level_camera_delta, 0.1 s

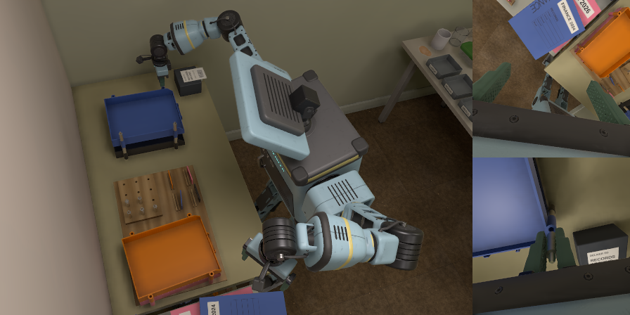R -216 1438 1341, 1 100 -1, -30 1 95, 14. L 158 1043 354, -1 100 0, -78 -1 62, 110. Base. Camera 1611, 7 83 55, 100 -8 0

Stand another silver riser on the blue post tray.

R500520500500500500486 L500500500 B500500500
